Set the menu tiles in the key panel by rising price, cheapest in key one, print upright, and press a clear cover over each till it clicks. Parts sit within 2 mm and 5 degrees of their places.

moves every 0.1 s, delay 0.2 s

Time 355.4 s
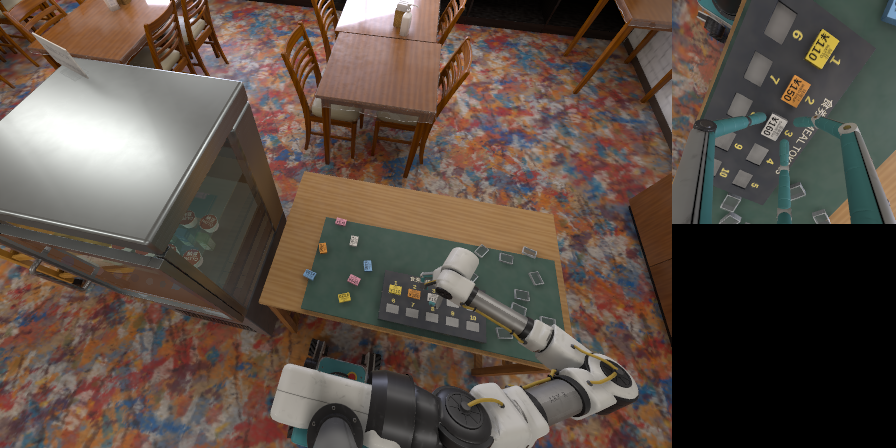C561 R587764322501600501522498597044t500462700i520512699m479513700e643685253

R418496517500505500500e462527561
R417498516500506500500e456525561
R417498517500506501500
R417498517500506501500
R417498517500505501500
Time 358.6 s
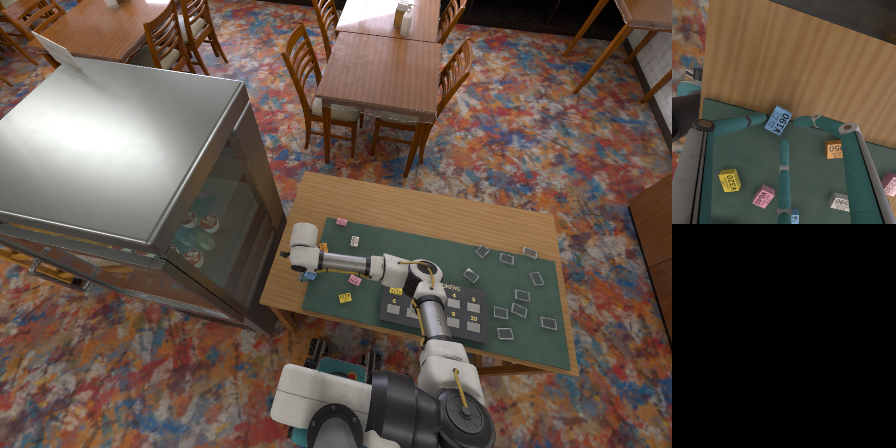C562 R481773345500600500545500589045t500462699i521512699m479513700e566705312

R499505499
hold
R499501499
hold
hold
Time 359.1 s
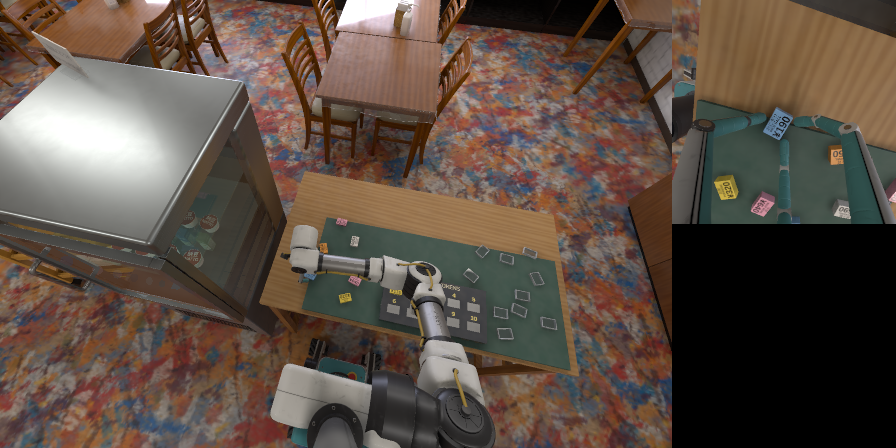C562 R481777344500600500545500589045t500462699i521512699m479513700e566706311

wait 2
Rt500505501i496498501m505497500
hold
Rt500505500i496498500m505497499
Rt500506499i495497499m504497499
Rt500506499
hold
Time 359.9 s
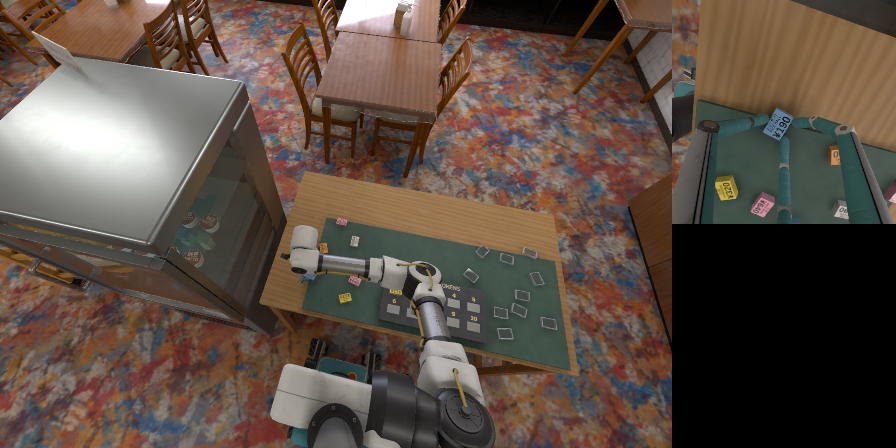C562 R481777344500600500545500589034t500468700i517510700m485510700e566706311

Rt500505500i496496499m503496500
Ri496495499
Rt500505500i496494499m504494499
Rt500507499m504494498
Rt500509498i496493498
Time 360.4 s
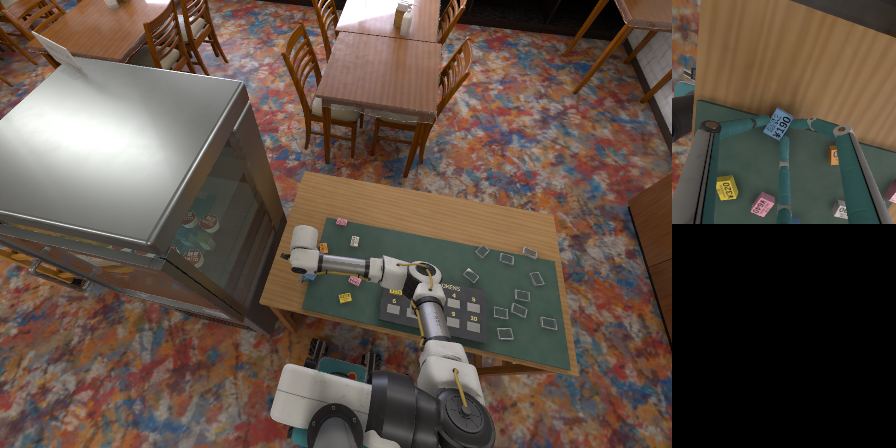C562 R481777344500600500545500589030t500469700i514509700m486509700e566706311

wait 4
R499500499
hold
hold
R499492499
R499483499
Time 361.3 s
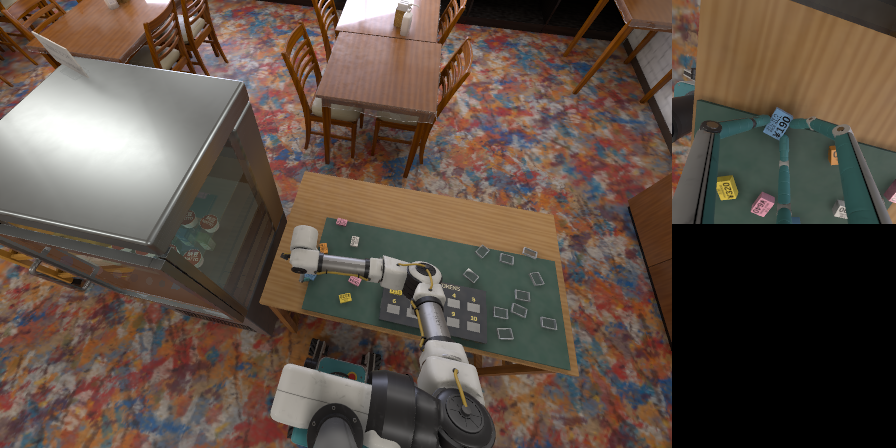C562 R481777344500600500545500589029t500470700i514508700m486508700e566706311

R501470499
R503463499
R506466498
R508475498
R507486497
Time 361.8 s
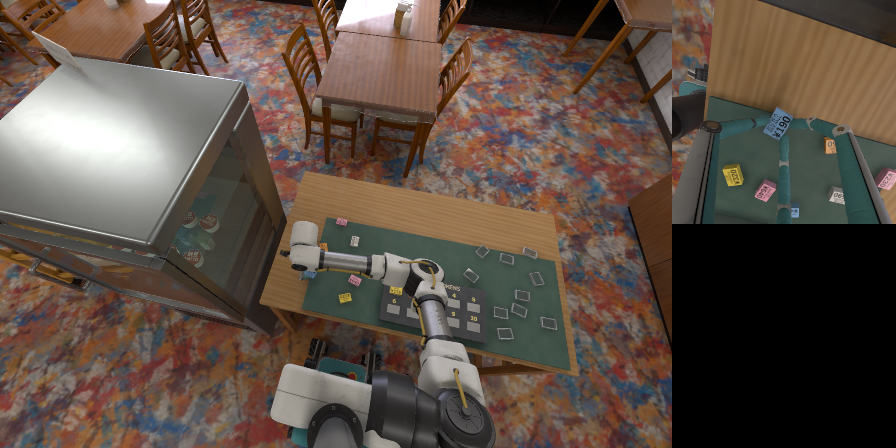C562 R482768344500600500545500589029t500470700i514508700m486508700e567704312

hold
hold
hold
hold
R503496498e506495501
R510493496500499500500
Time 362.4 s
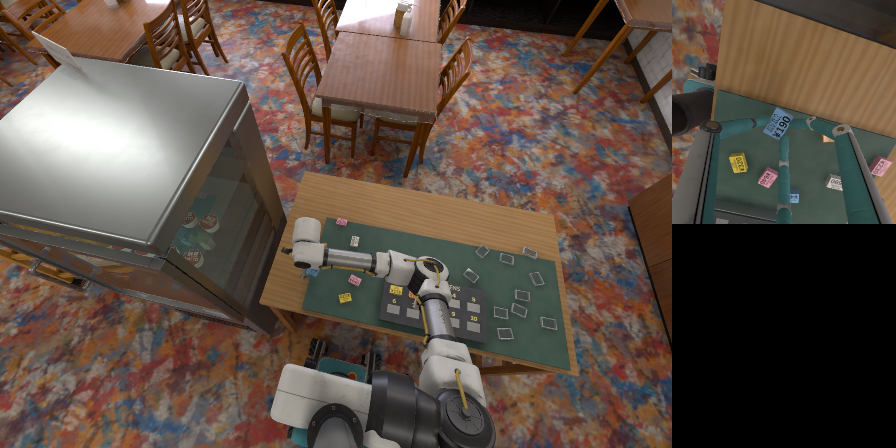C562 R484763344500600500545500589029t500470700i514508700m486508700e569702313

R525494493500494500500
R539496489499487500500
R553498485499474500500
R561499483499462500500
R563499482500453499500
